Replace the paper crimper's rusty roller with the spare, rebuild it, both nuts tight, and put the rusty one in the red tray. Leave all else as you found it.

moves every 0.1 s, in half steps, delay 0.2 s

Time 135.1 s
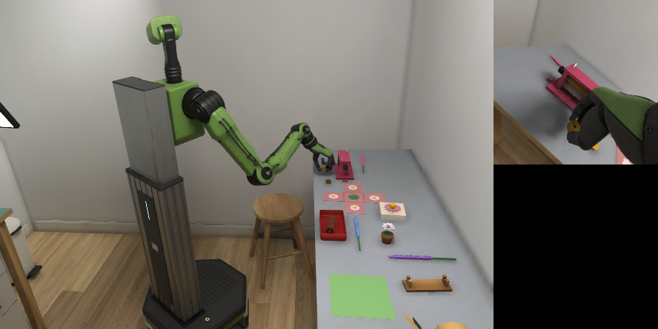C526 R577704660500600500600500499017t516531624i524564625m506564625r490540560e506682610

R551424531500498500500t501519493i499489496r500501498
R553440531500496500500t501518494i499490497m500491496
R562464536500492500500t501517495i499491498m500492497r500501499
R573484543500486500500i498491497r500501499
R578496548500484500500t501518494
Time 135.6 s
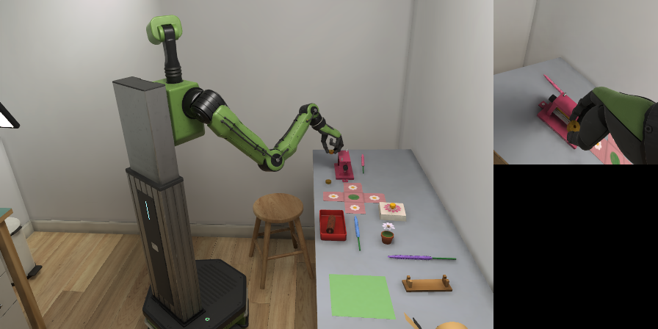C526 R589686667500600500600500501018t515531624i524564625m506564625r490542556e518671623

R576502547501484498500t501517495i499492497
R556510534501488498500t501516495i499493498m500493497
R530520518t502518494i499491497m500492496
R512516507m500491496
Rt502519493
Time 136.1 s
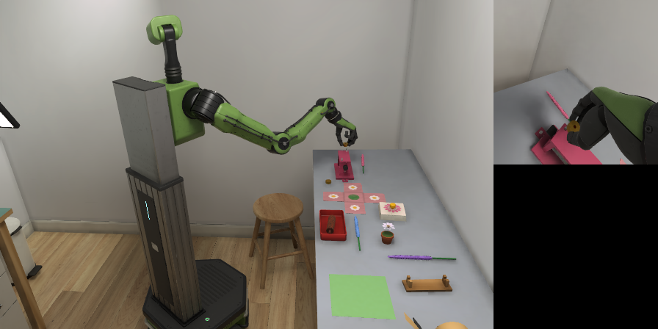C526 R606686677499600500599501512018t515530624i524564625m506564625r490543555e524660634

Rt502522492i498489497m499490496
Rt502523492m499489496
Rt502524491i498488496
hold
Rt502522492
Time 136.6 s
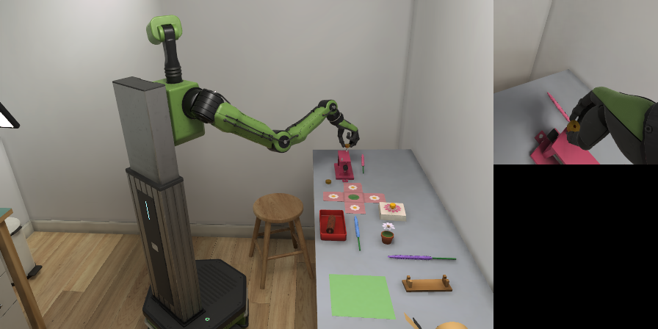C526 R607688678500600500599500513018t515531624i524564625m505564625r490543555e524660634

Rt502520493i498489497m500490496
R498500501t502519494i498490497m500491496
R496504499t502518494i498491497
R495508497t502516495m500492497
R495510497498498501500t502515495i498492497
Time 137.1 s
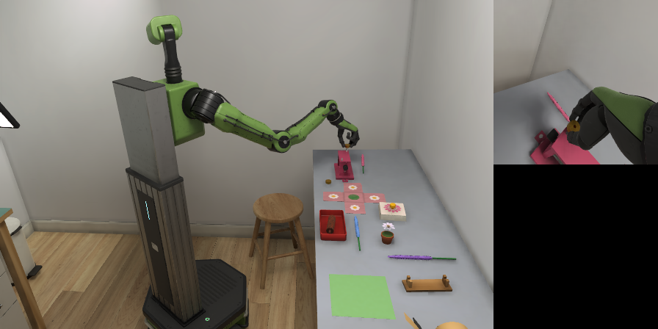C526 R607688678500600500599500513018t515531624i524564625m505564625r490543555e524661634

R498510499t502516495
Rt502517495
R500506500500500500500t502521493i498488497m500490496
Rt502524491i498487496m500488495
Rt502525491i498486496
